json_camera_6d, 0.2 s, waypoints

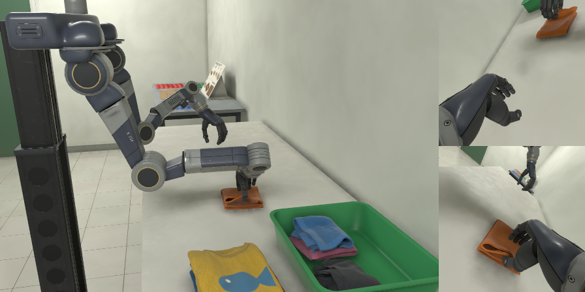R 76 154 1236, -1 86 50, -12 -50 86, 40, tips 15 19 125, 21 74 125, 4 74 125, -13 75 122, -28 77 109. L -27 -23 1611, 2 95 31, -90 -12 42, 40, tips 15 -20 124, 21 -75 126, 4 -75 125, -12 -74 122, -28 -77 109. Base. Camera 1377, -1 -95 -31
{"right": {"position": [0.076, 0.154, 1.236], "rotation": [-0.992, 0.053, -0.112, -0.124, -0.499, 0.858], "gripper": 0.040, "thumb": [0.015, 0.019, 0.125], "index": [0.021, 0.074, 0.125], "middle": [0.004, 0.074, 0.125], "ring": [-0.013, 0.075, 0.122], "little": [-0.028, 0.077, 0.109]}, "left": {"position": [-0.027, -0.023, 1.611], "rotation": [-0.432, 0.284, -0.856, -0.902, -0.119, 0.415], "gripper": 0.040, "thumb": [0.015, -0.020, 0.124], "index": [0.021, -0.075, 0.126], "middle": [0.004, -0.075, 0.125], "ring": [-0.012, -0.074, 0.122], "little": [-0.028, -0.077, 0.109]}, "base": [0.000, 0.000, 0.000]}

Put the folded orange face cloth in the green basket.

{"right": {"position": [0.075, 0.141, 1.233], "rotation": [-0.992, 0.048, -0.114, -0.123, -0.454, 0.882], "gripper": 0.042, "thumb": [0.015, 0.019, 0.124], "index": [0.021, 0.075, 0.125], "middle": [0.004, 0.075, 0.125], "ring": [-0.013, 0.075, 0.121], "little": [-0.028, 0.078, 0.109]}, "left": {"position": [-0.027, -0.023, 1.611], "rotation": [-0.432, 0.284, -0.856, -0.902, -0.119, 0.415], "gripper": 0.040, "thumb": [0.015, -0.019, 0.124], "index": [0.021, -0.074, 0.126], "middle": [0.004, -0.074, 0.125], "ring": [-0.013, -0.074, 0.121], "little": [-0.028, -0.077, 0.109]}, "base": [0.000, 0.000, 0.000]}
